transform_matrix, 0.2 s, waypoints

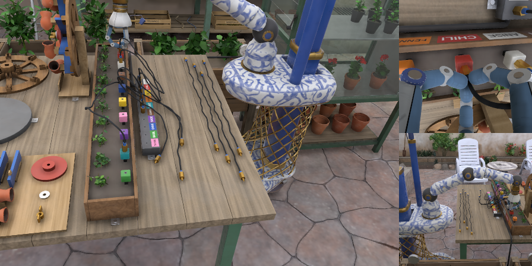R 677 -64 133, 5 18 -98, 52 83 18, 4, tips 0 -6 127, 10 8 133, -10 7 132. Base. Camera 699 1331 805, -22 -74 -63, -97 21 9
matrix: -0.851 0.522 0.054 0.677 0.522 0.833 0.183 -0.064 0.050 0.184 -0.982 0.133; gripper: 0.004; thumb: 0.000 -0.006 0.127; index: 0.010 0.008 0.133; middle: -0.010 0.007 0.132
base: 0.000 0.000 0.000

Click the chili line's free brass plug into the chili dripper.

matrix: -0.850 0.525 0.039 0.677 0.523 0.834 0.177 -0.063 0.061 0.171 -0.983 0.136; gripper: 0.006; thumb: 0.000 0.001 0.122; index: -0.008 -0.005 0.114; middle: 0.008 -0.005 0.114
